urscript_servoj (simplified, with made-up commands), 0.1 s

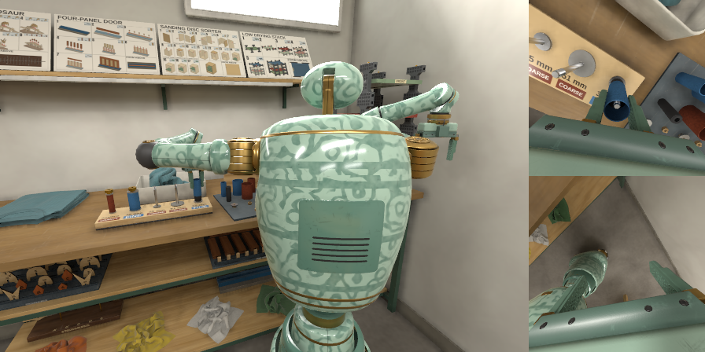R joints 111 -20 63 124 10 140 15, 319 -419 267, 0 0 -100, 0 -100 0, 110. L joints 89 85 -74 99 -129 115 19, 435 510 113, 0 0 -100, 68 -73 0, 35. Torso joints 249. Base. Camera -638 124 445, 96 7 -26, 7 -100 -1
right: servoj([1.9384, -0.3509, 1.0959, 2.1690, 0.1773, 2.4504, 0.2630])
right: rq_move(0)
left: servoj([1.5542, 1.4818, -1.2868, 1.7296, -2.2515, 2.0104, 0.3240])
left: rq_move(174)
set_torso([0.249])
set_base([0.000, 0.000, 0.0000])

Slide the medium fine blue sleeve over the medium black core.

left: servoj([1.5180, 1.4853, -1.2974, 1.7318, -2.2254, 1.9435, 0.3574])
left: rq_move(183)
set_base([0.000, 0.000, 0.0004])
